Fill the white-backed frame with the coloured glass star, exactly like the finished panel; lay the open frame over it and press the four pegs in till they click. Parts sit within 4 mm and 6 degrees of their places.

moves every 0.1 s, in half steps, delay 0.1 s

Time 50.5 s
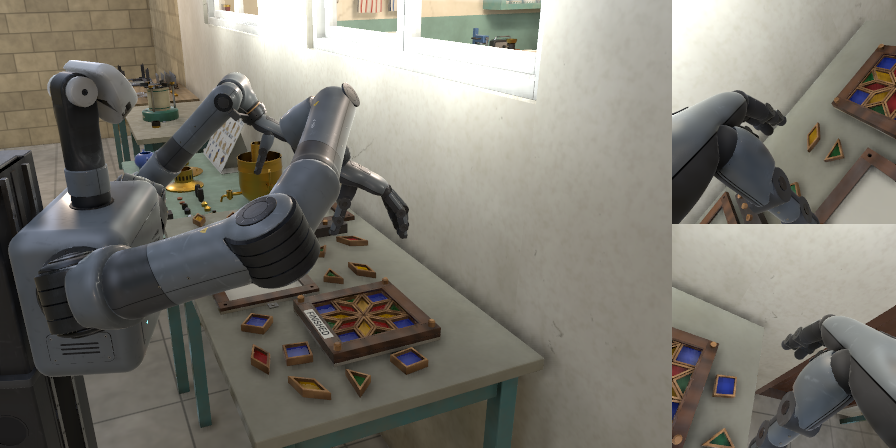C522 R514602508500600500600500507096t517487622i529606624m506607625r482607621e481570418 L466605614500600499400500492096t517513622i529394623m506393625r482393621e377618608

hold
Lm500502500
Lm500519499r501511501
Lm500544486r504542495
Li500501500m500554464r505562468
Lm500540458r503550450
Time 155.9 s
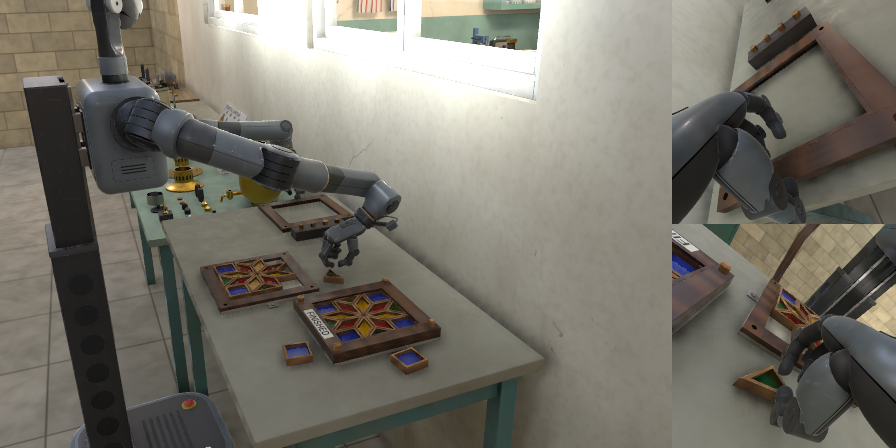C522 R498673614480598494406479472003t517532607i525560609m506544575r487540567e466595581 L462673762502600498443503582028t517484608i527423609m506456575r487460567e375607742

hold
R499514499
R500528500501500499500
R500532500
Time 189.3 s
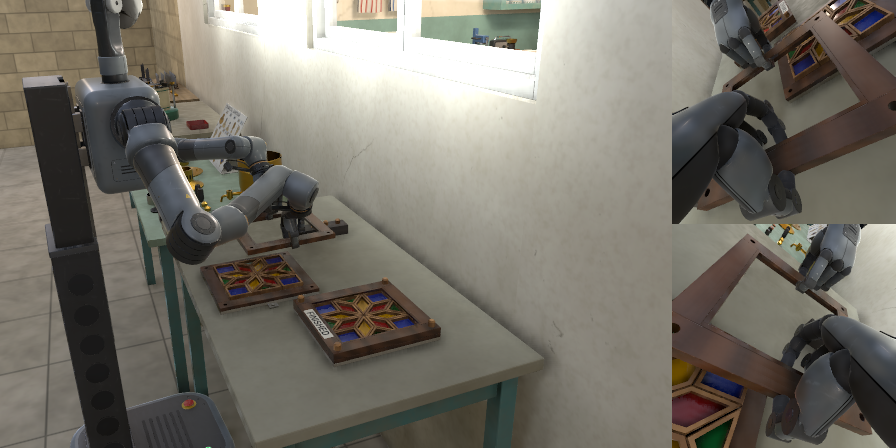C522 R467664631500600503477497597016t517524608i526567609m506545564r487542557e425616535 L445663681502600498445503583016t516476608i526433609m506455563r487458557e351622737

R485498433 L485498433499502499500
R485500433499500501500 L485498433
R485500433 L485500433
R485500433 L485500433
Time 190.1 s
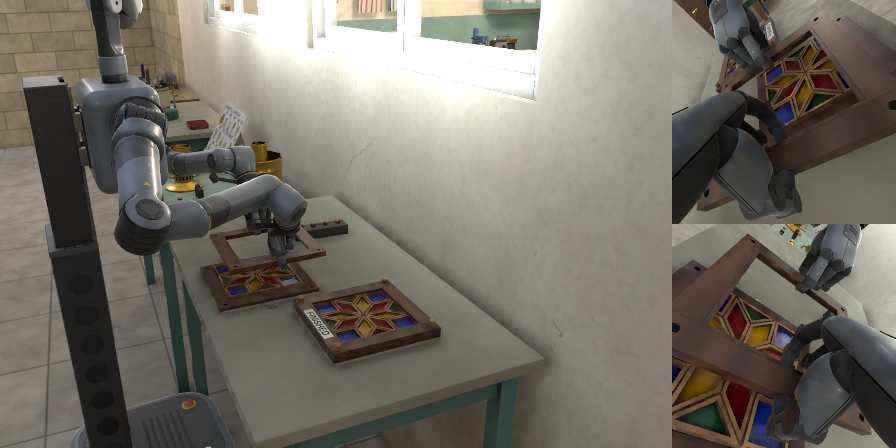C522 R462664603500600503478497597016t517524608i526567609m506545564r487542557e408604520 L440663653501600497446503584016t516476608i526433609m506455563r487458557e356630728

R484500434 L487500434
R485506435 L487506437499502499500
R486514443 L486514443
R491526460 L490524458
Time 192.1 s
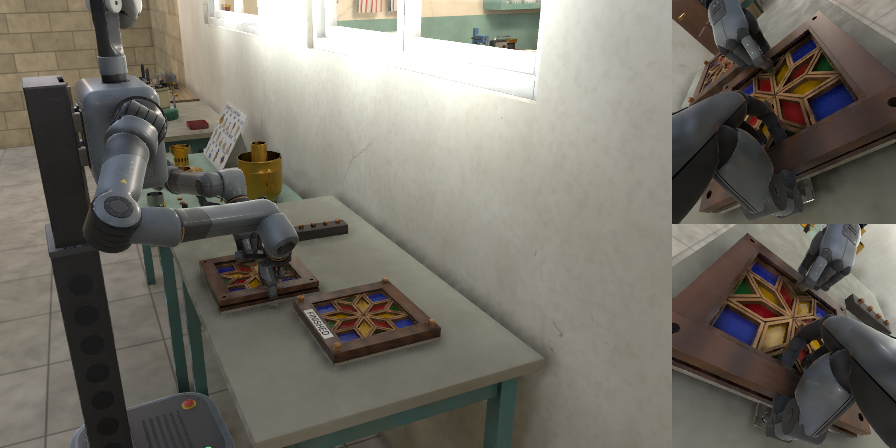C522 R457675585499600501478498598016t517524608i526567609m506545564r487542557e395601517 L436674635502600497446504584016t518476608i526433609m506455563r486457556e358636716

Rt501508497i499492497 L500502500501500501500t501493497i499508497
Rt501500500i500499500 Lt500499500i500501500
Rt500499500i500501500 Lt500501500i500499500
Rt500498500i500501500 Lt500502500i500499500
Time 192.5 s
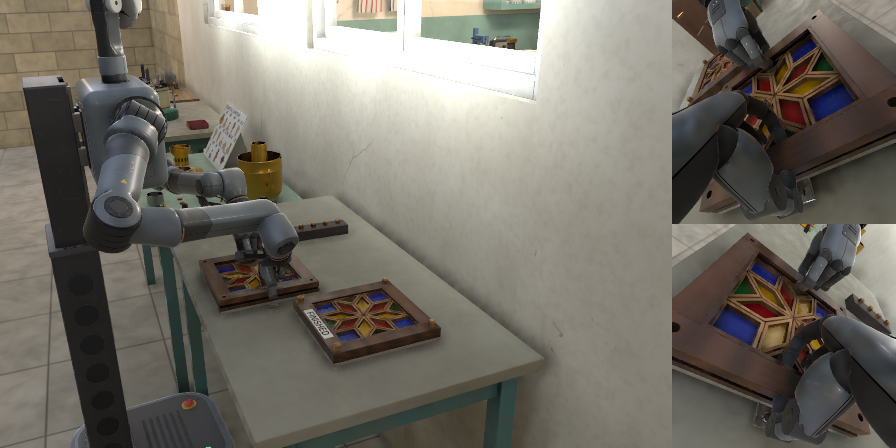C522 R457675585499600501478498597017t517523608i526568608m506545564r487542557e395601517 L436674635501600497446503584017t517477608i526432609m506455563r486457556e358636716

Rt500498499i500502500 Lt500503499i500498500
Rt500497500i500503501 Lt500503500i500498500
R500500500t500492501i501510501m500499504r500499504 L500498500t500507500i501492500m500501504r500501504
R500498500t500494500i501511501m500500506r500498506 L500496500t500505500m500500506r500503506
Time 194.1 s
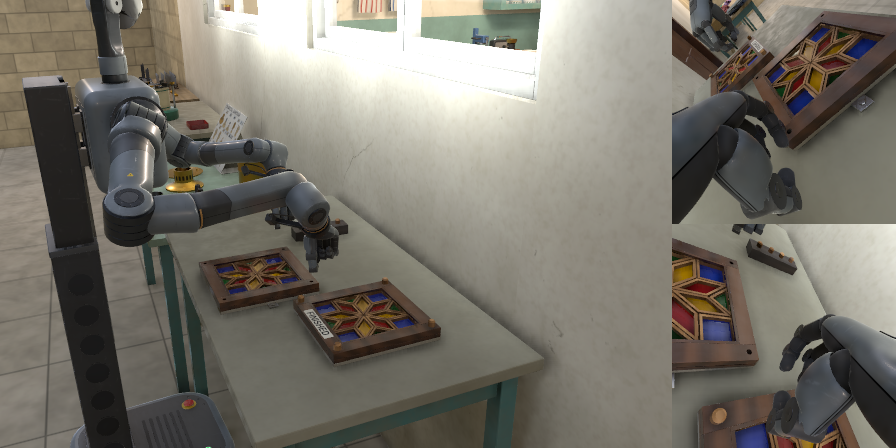C522 R491653575499600502533499594009t518528607i526564608m506544574r487540566e403598516 L458662665501600496473504596012t517474607i526435609m506456575r487460567e373622730

R601476472499548499500t499499501i500502501m500500501r500500501 L559502581497524500500t500498500i500501500r500500499
R588478475499542499500 L549510567499520499500t499501501i500496502m500500501r500500501
R569482479499534499500 L534520547499514499500
R549488483499526499500 L522524531501510499500
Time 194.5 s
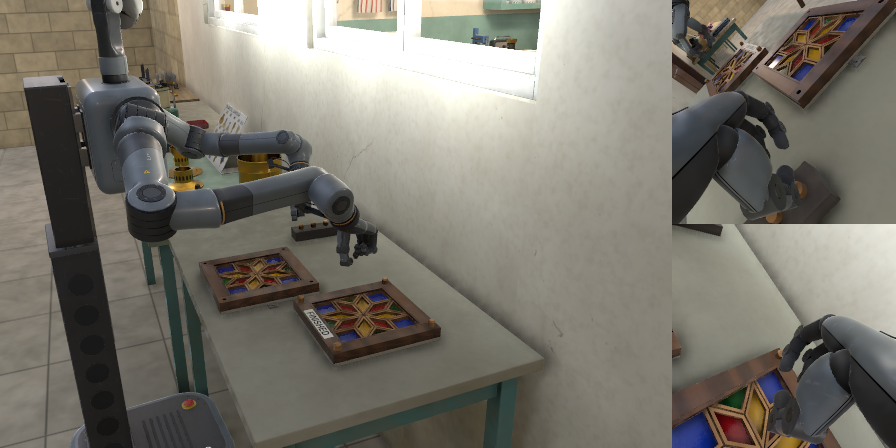C522 R511648570499600501562499578010t517528608i526565609m506544575r487540567e413597518 L470663681501600494489506599009t517472607i526436609m506456574r487460566e384615730

R525494492 L510516515
R507498499499504499500
hold
R497500500 L497500500
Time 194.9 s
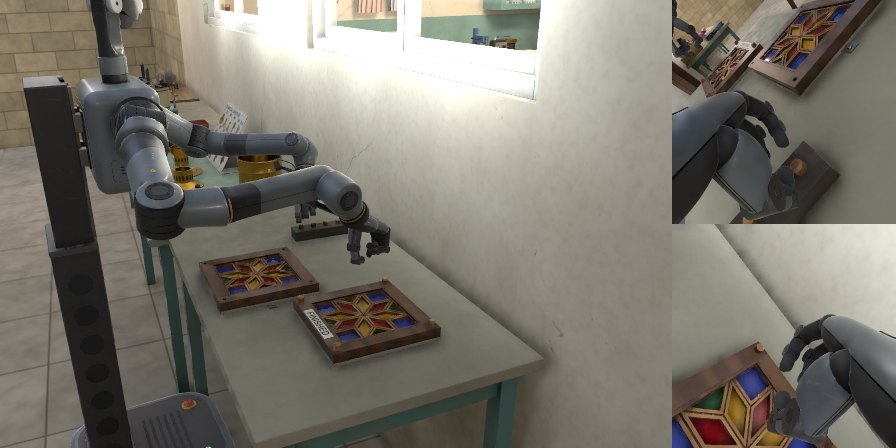C522 R516647568500600500569500572011t517527608i526565609m506544575r487540567e417596519 L472666684501600494493506600010t517472608i526435609m506456575r487460567e387614728

L499504501
L500514500
L499522499
L499524499
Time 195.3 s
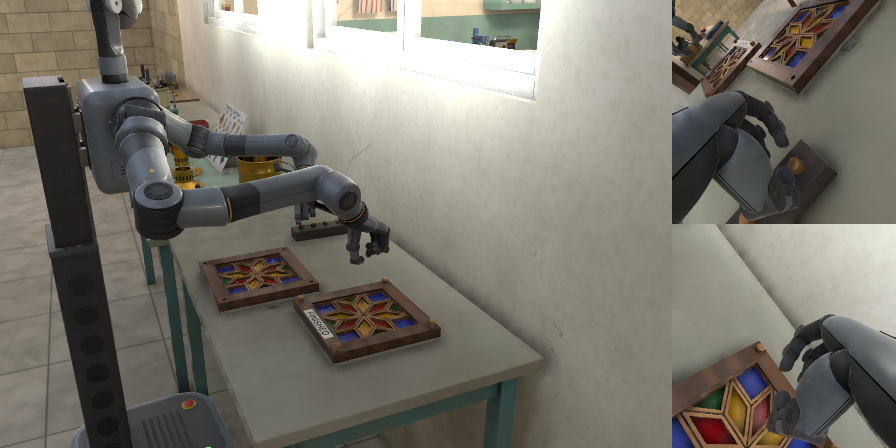C522 R516647568500600500569500572011t517527608i526565609m506544575r487540567e417596519 L472668684501600494492506600010t517472608i526435609m506456575r487460567e387615728

L499520499t501497500i500503500
L500512500t500495500i499506500
L500506500
Li500506499
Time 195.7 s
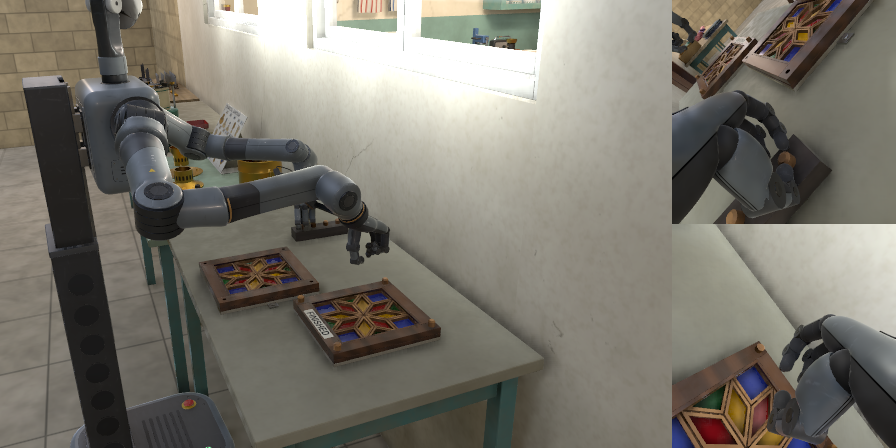C522 R516647568500600500569500572011t517527608i526565609m506544575r487540567e417596519 L472672684501600494492506600005t517469608i525439610m506456575r487460567e387616727

Lt500503500i500501499
Lt501499498i500504497m500500499r500500499
Lt502493496i500507496m500500497r500500497
Lt502489495i499509495
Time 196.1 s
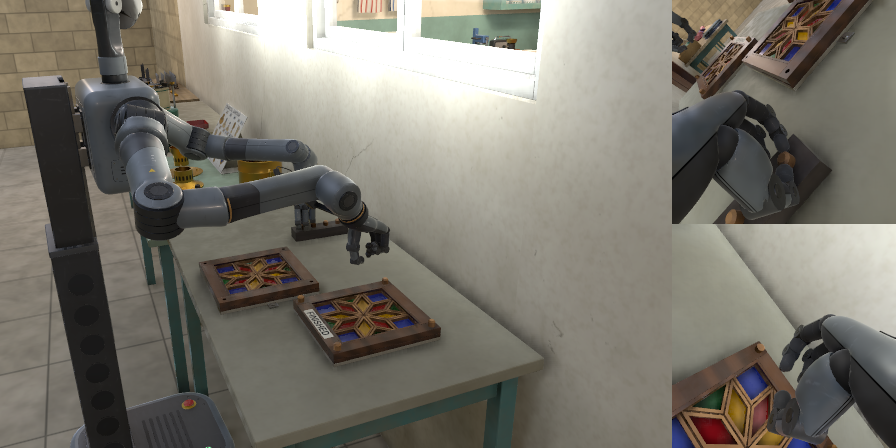C522 R516647568500600500569500572011t517527608i526565609m506544575r487540567e417596519 L472672684501600494492506600004t517470607i525442608m506456574r487460566e387616727

Lm500500497r500500497
Lt501489496i499510496m500500497r500500497
L500496500t502489496m500500497r500500497
L500474500i499511495m500500497r500500497
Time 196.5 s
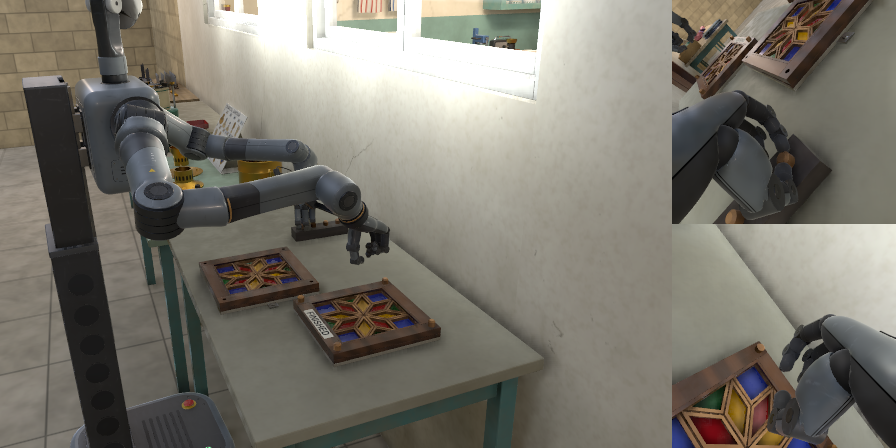C522 R516647568500600500569500572011t517527608i526565609m506544575r487540567e417596519 L472672684501600494492506600003t516468607i525442609m506456570r487460562e387616727

L496450498m500500497r500500497
L481442485500502500500
L462450464497504500500m500500497r500499498
L438470440499508501500
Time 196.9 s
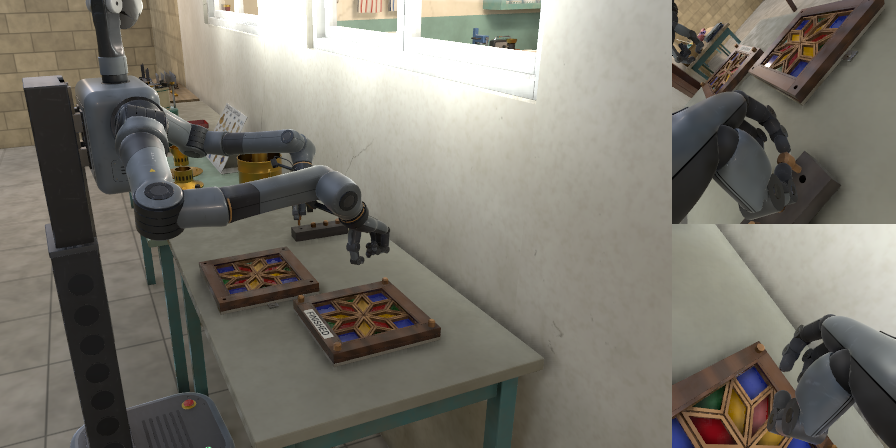C522 R516647568500600500569500572011t517527608i526565609m506544575r487540567e417596519 L468661680501600494494506600003t516468607i525442609m506456566r487460558e384615730

L420490422500510500500
L413500414500510500500m500499498r500499499
L410500411499510501500
L410500414499512501500
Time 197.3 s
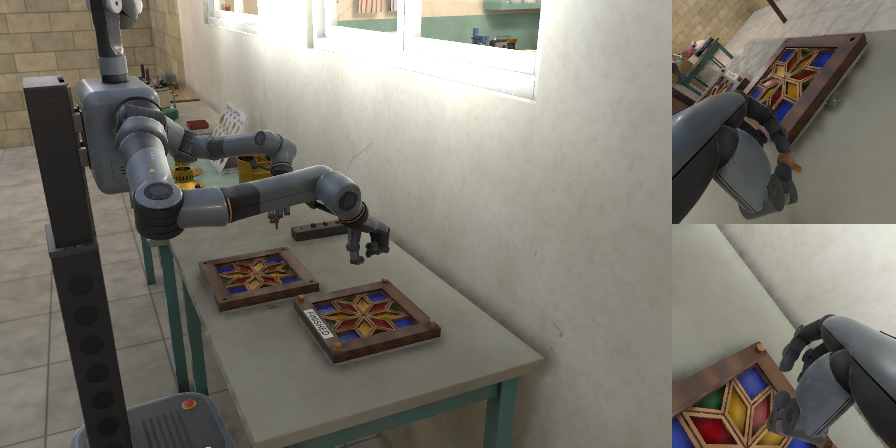C522 R516647568500600500569500572011t517527608i526565609m506544575r487540567e417596519 L453660665501600494500506600003t516468607i525442609m506455564r487458557e378619731

L410500414500512500500
L410500414500512500500
L410500411499512501500
L410500411499510501500
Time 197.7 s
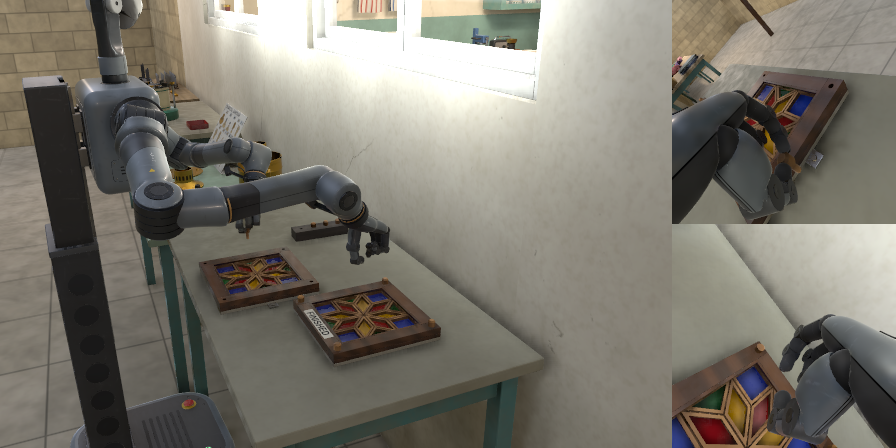C522 R516647568500600500569500572011t517527608i526565609m506544575r487540567e417596519 L433660646500600494509506599003t516468607i525442609m506455563r487458557e372624730

L413500414499510501500
L421502423499510501500
L433508437500508500500
L453520456500506500500
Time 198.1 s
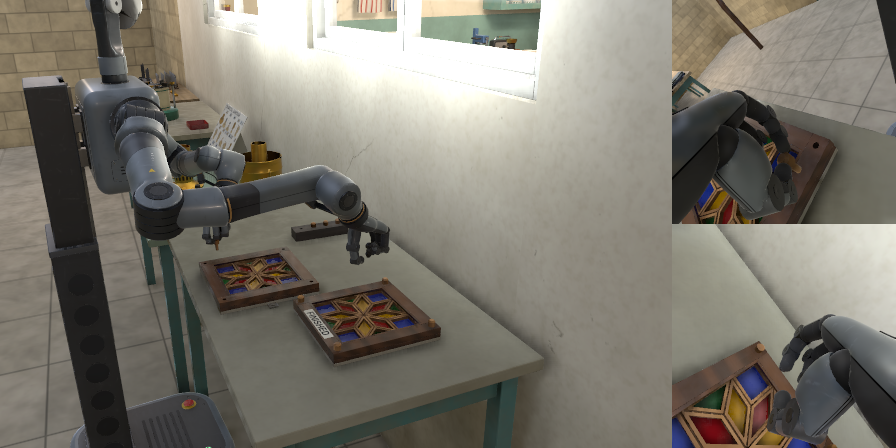C522 R516647568500600500569500572011t517527608i526565609m506544575r487540567e417596519 L416660628499600494516506599003t516468607i525442609m506455563r487458557e370629724

L470528473
L487520488
hold
hold
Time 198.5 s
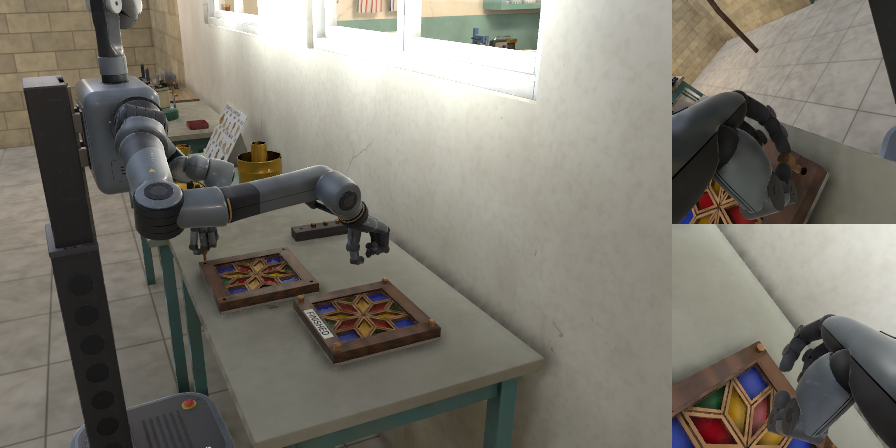C522 R516647568500600500569500572011t517527608i526565609m506544575r487540567e417596519 L410665623499600494518506598003t516468607i525442609m506455563r487458557e368631721

hold
L500500500
hold
L500504503494500502500
L500508503490500504500
L500510503
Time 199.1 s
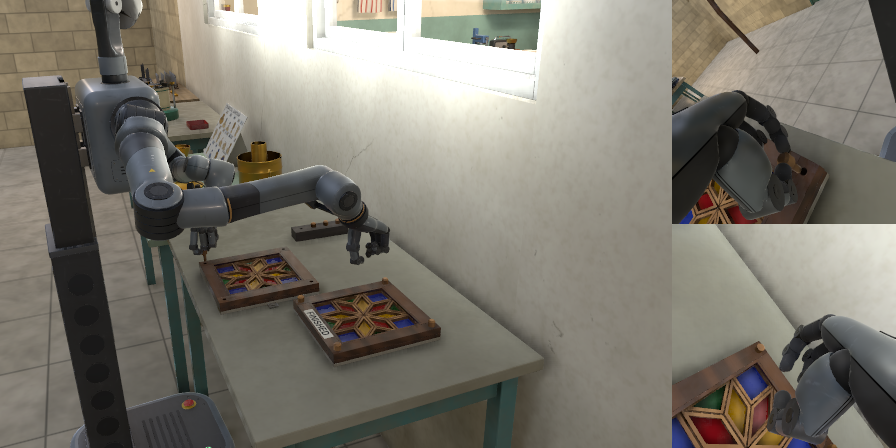C522 R516647568500600500569500572011t517527608i526565609m506544575r487540567e417596519 L410665623498600492518508598003t516468607i525442609m506455563r487458557e367631722

L499510501497502500500
L500512500
L500512500500500500500
L500508500
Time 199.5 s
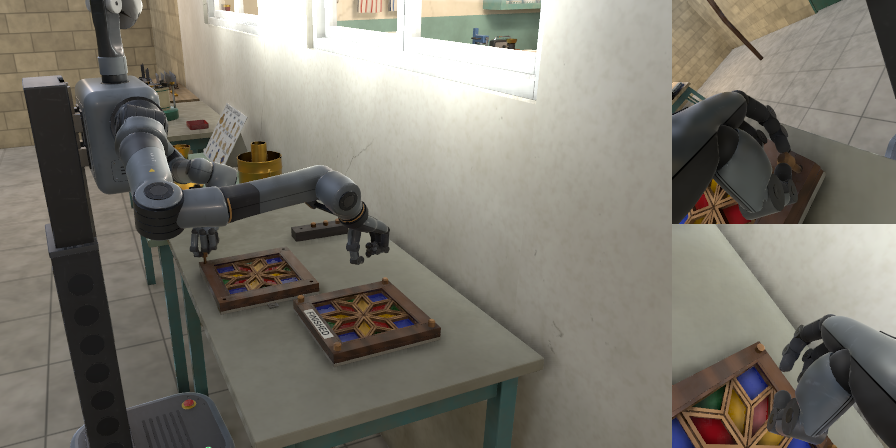C522 R516647568500600500569500572011t517527608i526565609m506544575r487540567e417596519 L410668624497599489518511598003t516468607i525442609m506455563r487458557e366632722

hold
hold
L500510500t504486493i499513492m500500501r500499500
L500518500t505478488i498520486
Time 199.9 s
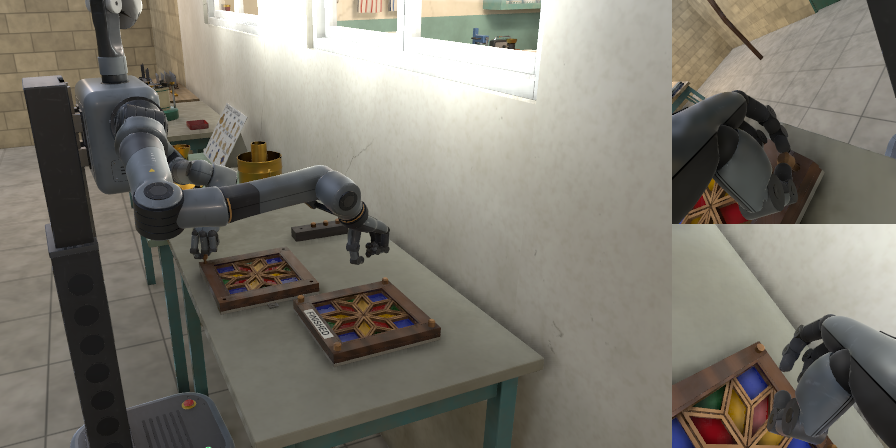C522 R516647568500600500569500572011t517527608i526565609m506544575r487540567e417596519 L410668623497599489518511598003t516468607i525442609m506455563r487458557e365632722

L500524500t506474485i498523482
L499524499t505479489i499519487
L497516500t502493497i500507496
L499506499t501501500i500499500
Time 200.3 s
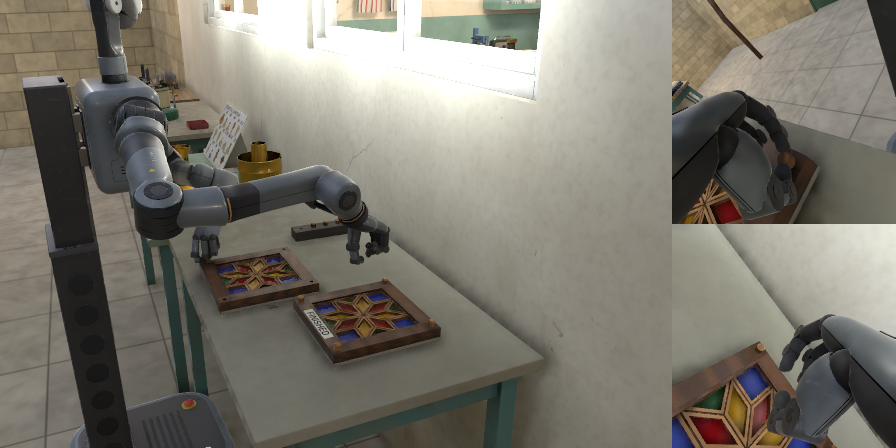C522 R516647568500600500569500572011t517527608i526565609m506544575r487540567e417596519 L410671624498599489518511598003t516468607i525442609m506455564r486457557e365632722

L500500500t501502500
L500494500t501502500i500497500
L499486501t500503500i500497500
L499480499t500505500i500494500m500500501r500501501
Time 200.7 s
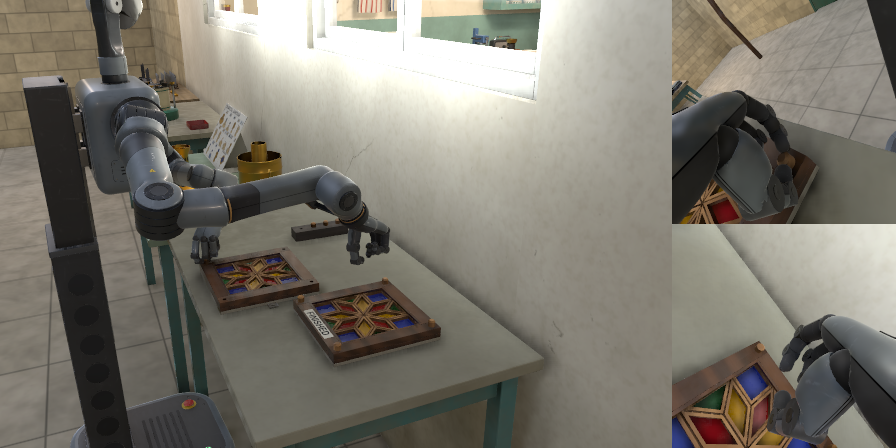C522 R516647568500600500569500572011t517527608i526565609m506544575r487540567e417596519 L410672624497599489518511598006t516470607i525441609m506455564r486457557e365632722

L498478494t501503500m500501505r500501505
L498482489t501500500m500500506r500502506
L497488484m500500506r500502506
L494494481m500500505r500501505
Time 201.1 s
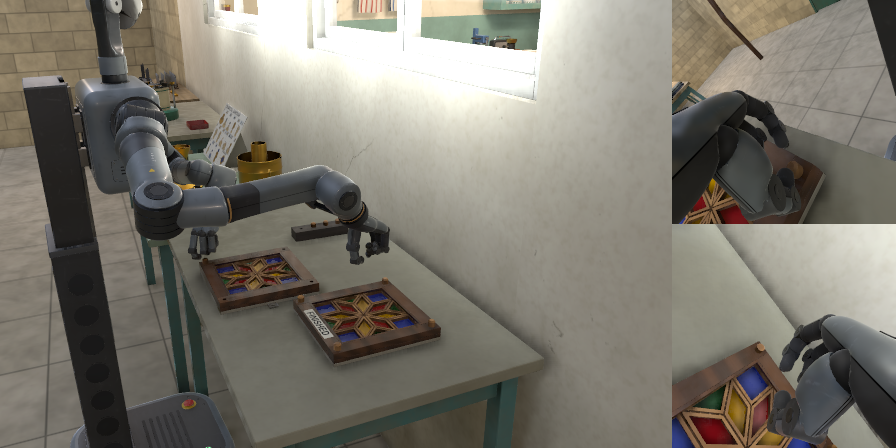C522 R516647568500600500569500572011t517527608i526565609m506544575r487540567e417596519 L410668622497599489518511598012t517474607i526435609m506456568r487459561e366632722

L495502486m500501504
L496512493m500501503
L499518499t500500501
L501522504m500500501
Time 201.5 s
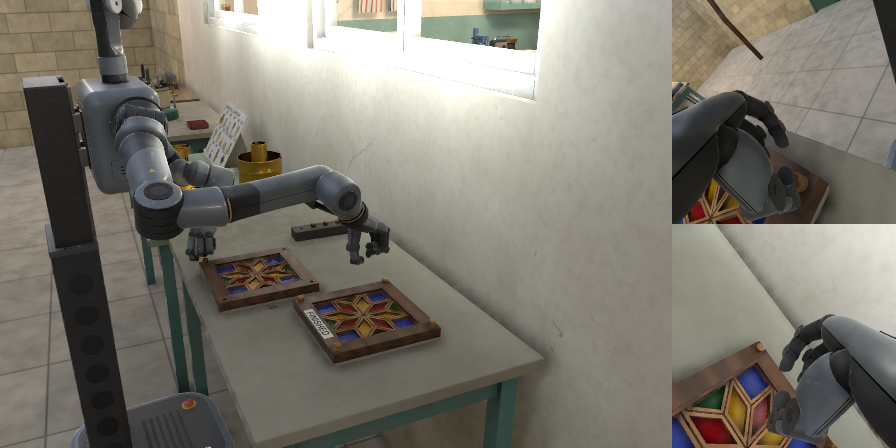C522 R516647568500600500569500572011t517527608i526565609m506544575r487540567e417596519 L409668619497599489518511598011t517473607i526435609m506457574r487460566e367633720

L501524504
L500532503
L499532501
hold
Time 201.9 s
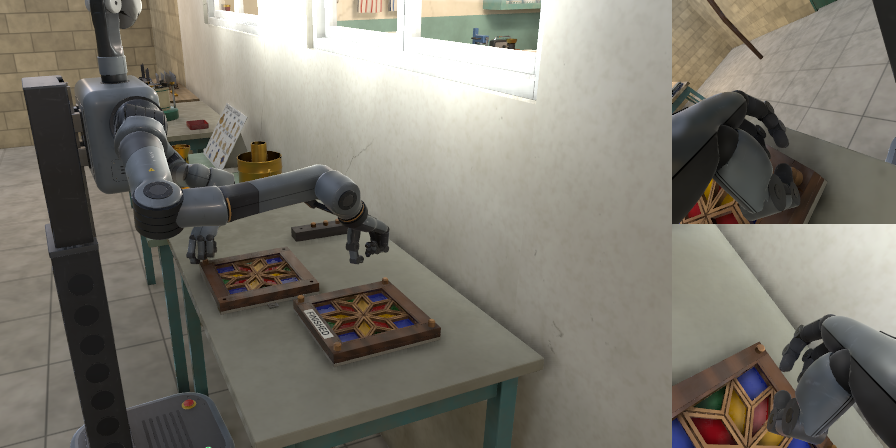C522 R516646568500600500569500572011t517527608i526565609m506544575r487540567e417596519 L409670620498599489518511598008t518470603i526435609m506456575r487460566e366632720

L499528499t499504506
hold
L497524497t499505508
L496504496t499506508
L497482497t499507509
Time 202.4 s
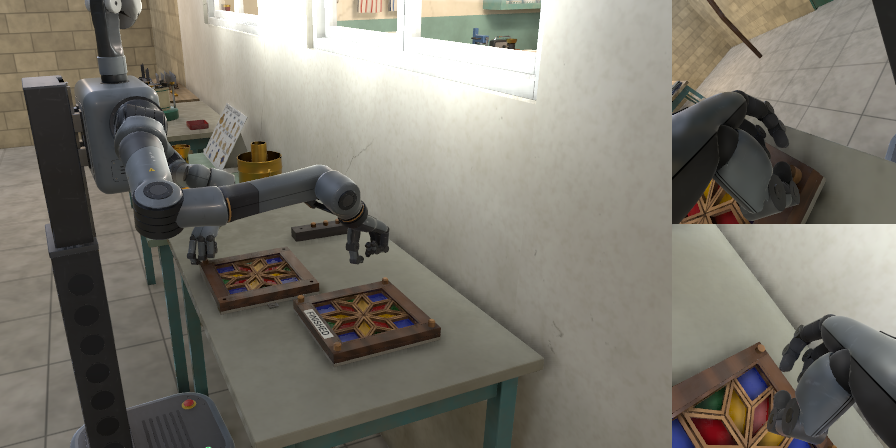C522 R516647568500600500569500572011t517527608i526565609m506544575r487540567e417596519 L409670620498599490518510598008t518470603i526435609m506456575r487460566e367632720

L509466508499498501500t499507508
L527454524497494500500t499503503e504490510
L554464551500488500500t500498498
L576480574501484501500t501496496
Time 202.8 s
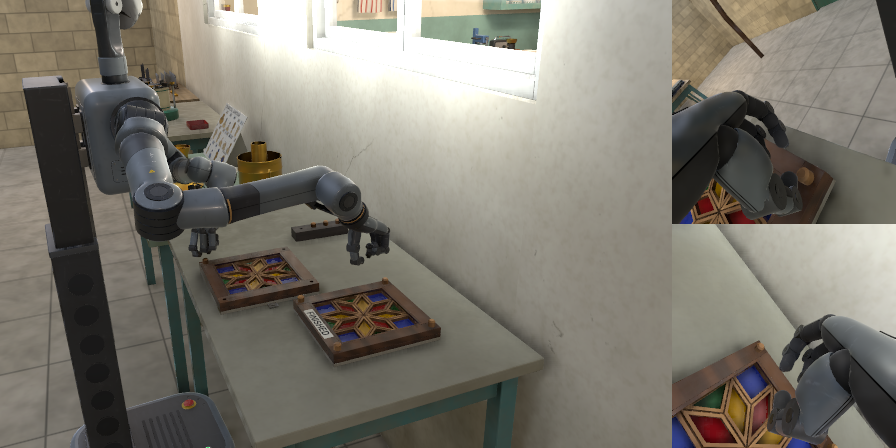C522 R516647568500600500569500572011t517527608i526565609m506544575r487540567e417596519 L412664622498599490516511598015t517477612i526435609m506456575r487460566e368631721

L591492585501482501500t501497496
L594498585501482499500
L594500585501480499500
L593500586503480500500
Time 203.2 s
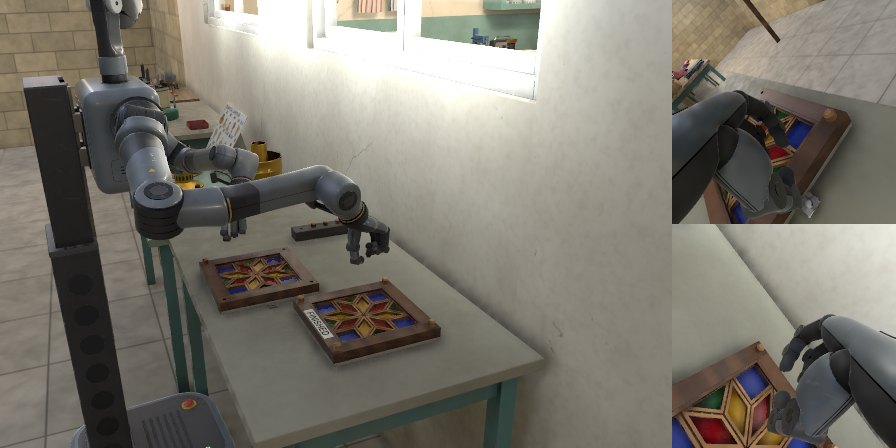C522 R516647568500600500569500572011t517527608i526565609m506544575r487540567e417596519 L430661639499600490504510599011t517473608i526435609m506456575r487460566e370626727

L593500586503482500500
L593500586503482500500
L593500586503480500500
L593500586503480497500
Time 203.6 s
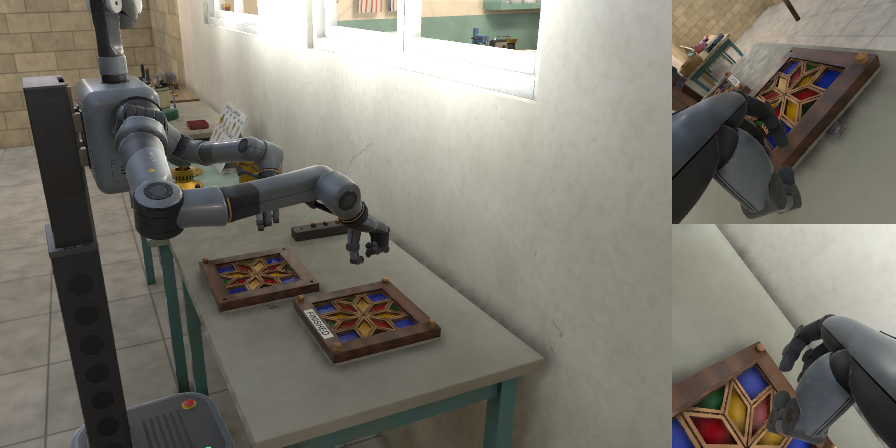C522 R516647568500600500569500572011t517527608i526565609m506544575r487540567e417596519 L450661658500600491490509599011t517473608i526435609m506456575r487460566e374621731

L593500586503480497500
L590502583501482499500
L583506576501482499500
L570512564503484500500
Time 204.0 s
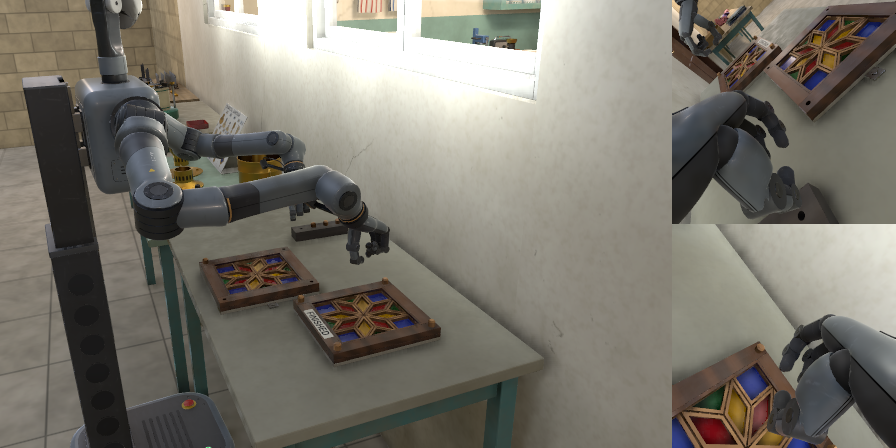C522 R516647568500600500569500572011t517527608i526565609m506544575r487540567e417596519 L472661678501600493474507596011t517473608i526435609m506456575r487460566e384615730

L548524545503490497500
L528530529503494497500
L512522513
hold
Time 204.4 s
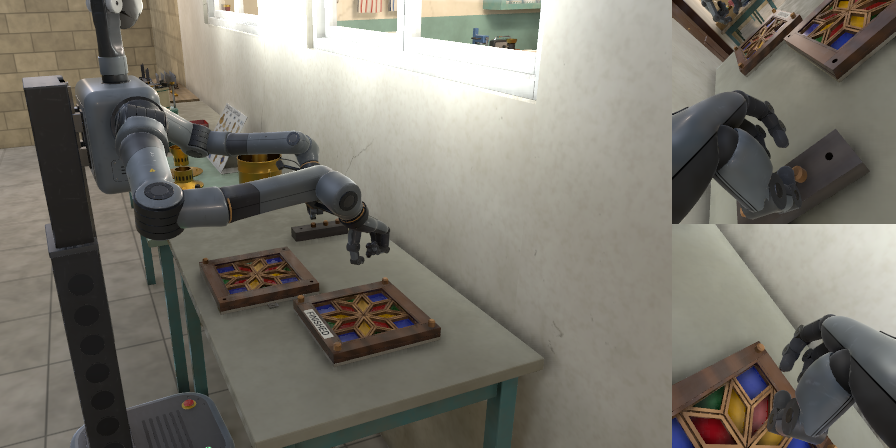C522 R516647568500600500569500572011t517527608i526565609m506544575r487540567e417596519 L482666687502600494467506594011t517473608i526435609m506456575r487460566e389614727

L500502500
hold
L500502500
L500512500
L499524501
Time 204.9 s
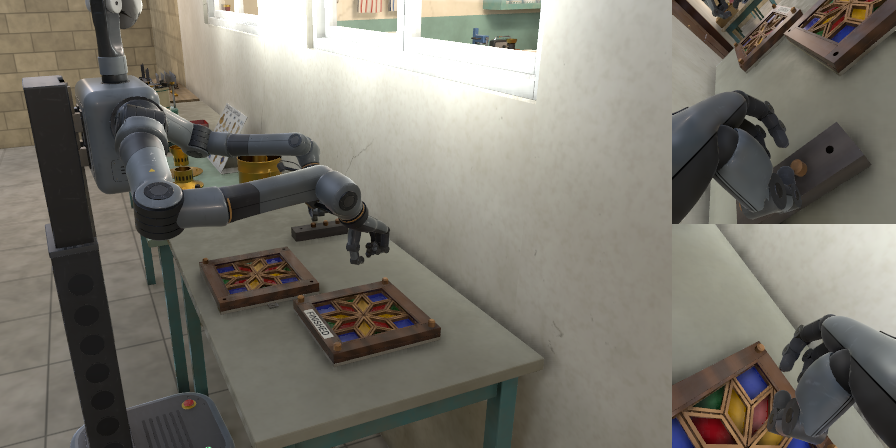C522 R516647568500600500569500572011t517527608i526565609m506544575r487540567e417596519 L482666688503600494467506594011t517473608i526435609m506456575r487460566e389614727

L497526500
L499520499t500499500i500503500
L500512500t500496500i500505500
L500506500i500505500
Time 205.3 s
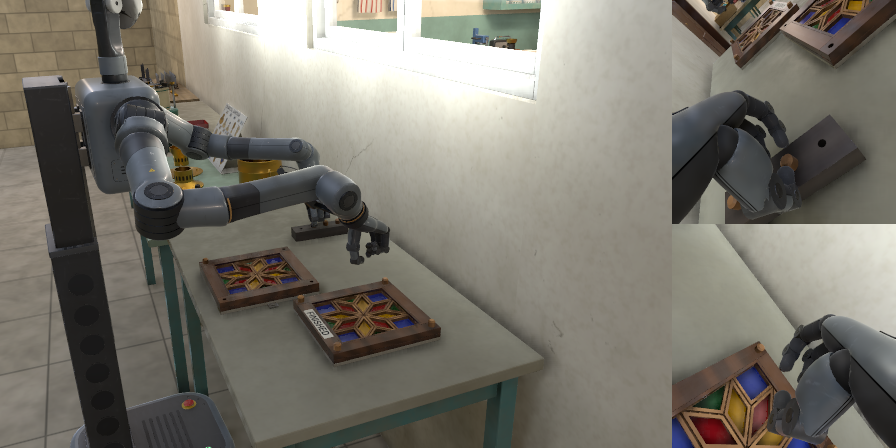C522 R516647568500600500569500572011t517527608i526565609m506544575r487540567e417596519 L482671688502600494467506594009t518472608i525436609m506456575r487460566e389615726

Lt500497500i500505500
Lt500498500i500505500
Lt500501499i500502499
Lt501496497i500505496m500500498r500500498
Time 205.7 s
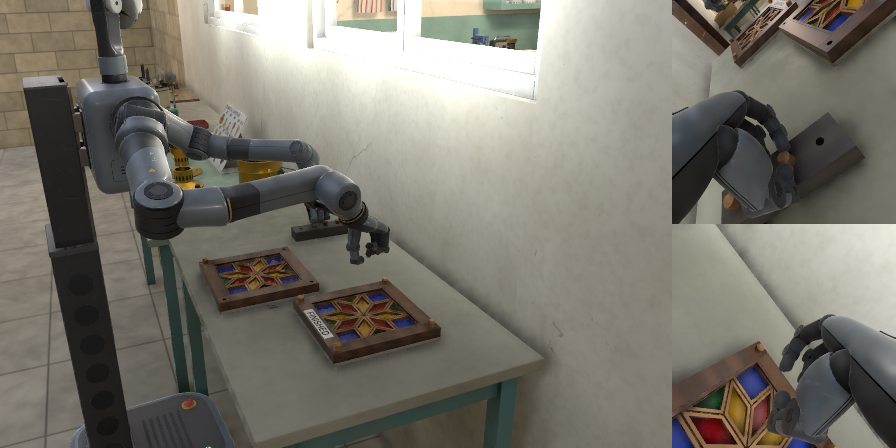C522 R516647568500600500569500572011t517527608i526565609m506544575r487540567e417596519 L482672688503600494467506594004t517470608i525442610m506456575r487460566e389615726

Lt501491496i499508495m500500497r500500497
Lt501490496i499509495m500500497r500500497
Lt501489496i499510495m500500497r500500497
L500496500t502488496m500500497r500500497
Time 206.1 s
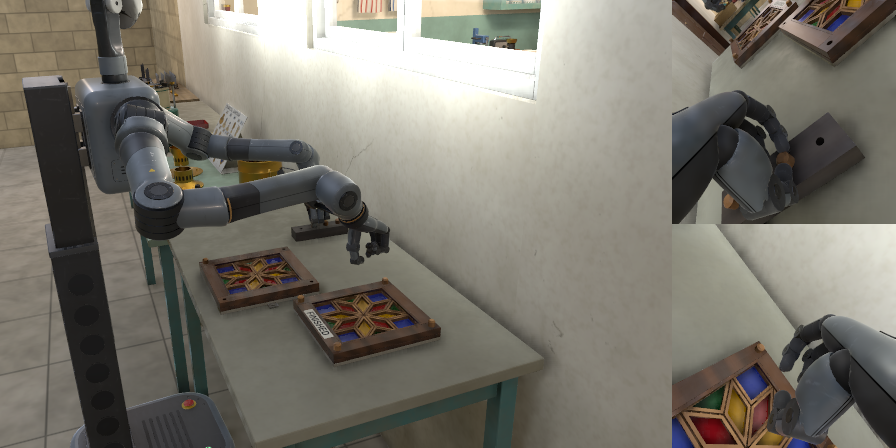C522 R516647568500600500569500572011t517527608i526565609m506544575r487540567e417596519 L482672688503600494467506594003t517469607i525443608m506456572r487460563e389615726

L500474500i499510495m500500497r500500497
L500448497499498501500m500500497r500500497
L491442478499492501500
L477452453500484500500t503489495i499511494m500500497r500499498
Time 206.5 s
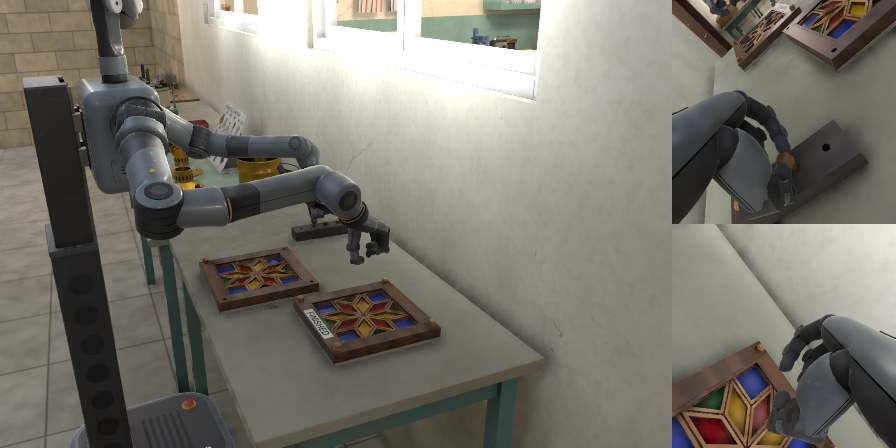C522 R516647568500600500569500572011t517527608i526565609m506544575r487540567e417596519 L482666687502600494466506594003t516468607i525442609m506456568r487460560e388614727

L461472423501472501500
L449490398501464501500m500500497r500499498
L443500388500460500500
L444500386499460499500
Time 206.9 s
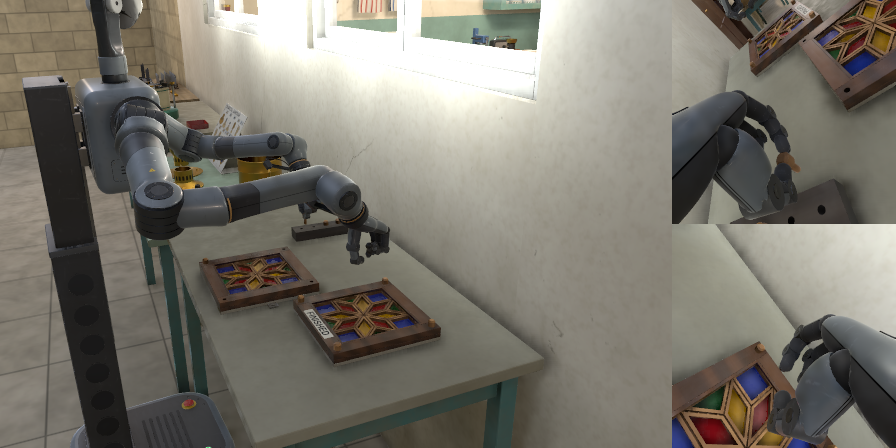C522 R516647568500600500569500572011t517527608i526565609m506544575r487540567e417596519 L475660672502600496450505586003t516468608i525442609m506456565r487458558e381619729

L452502398499464499500m500499499r500499499e464554454
L460508415499468499500
L471520440500478500500
L482526465500486500500
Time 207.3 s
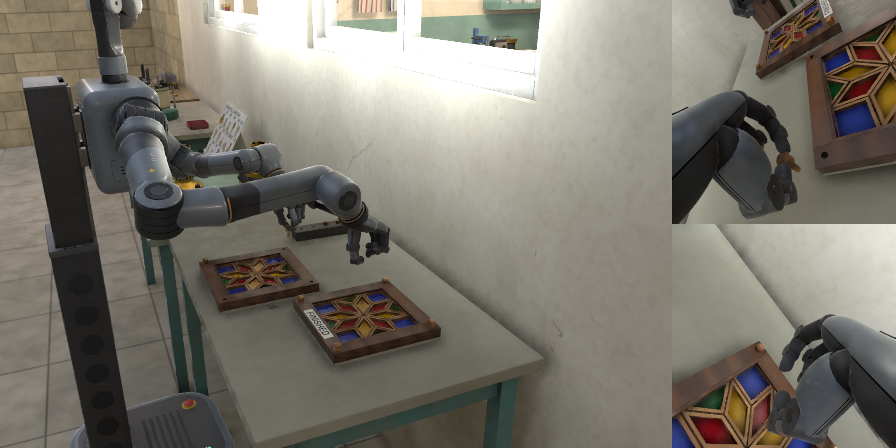C522 R516647568500600500569500572011t517527608i526565609m506544575r487540567e417596519 L464661651505600496428506570003t516468608i525442609m506455563r486457556e373630720

L492520485
hold
L500502500
hold
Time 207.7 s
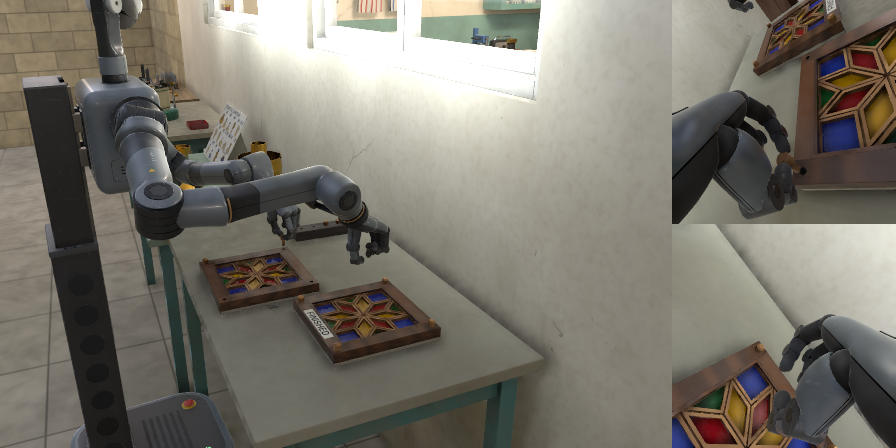C522 R516647568500600500569500572011t517527608i526565609m506544575r487540567e417596519 L462664646505600496424506565003t516468608i525442609m506455563r486457556e371633716

hold
L499504501496500498500
L500506503495500497500
L500508503495500497500
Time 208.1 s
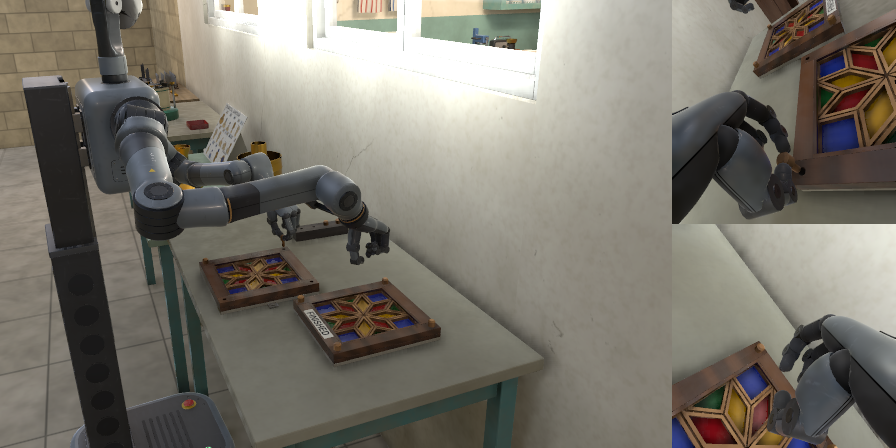C522 R516647568500600500569500572011t517527608i526565609m506544575r487540567e417596519 L462665646506600494424508565003t516468608i525442609m506455563r486457556e370633716

L499506501495500497500
L499508501496500498500
L500508500
L500510500
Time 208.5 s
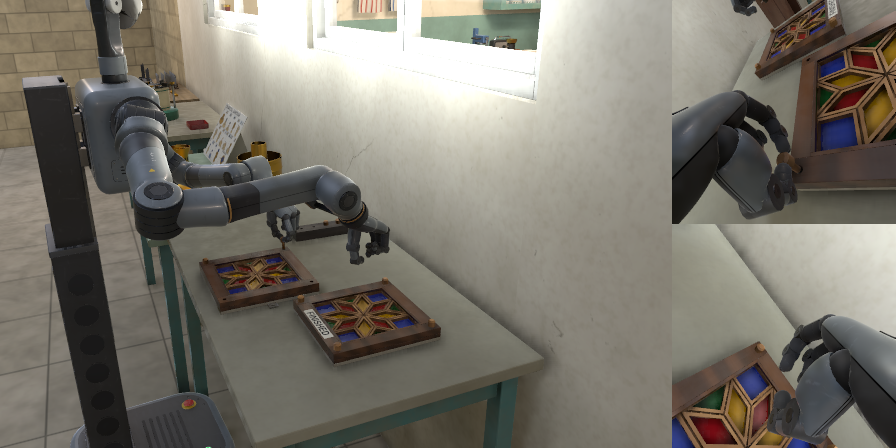C522 R516647568500600500569500572011t517527608i526565609m506544575r487540567e417596519 L462667646507599491424511565003t516468608i525442609m506455563r486457556e368634716

L500512500
L500508500
Lt504489495
hold
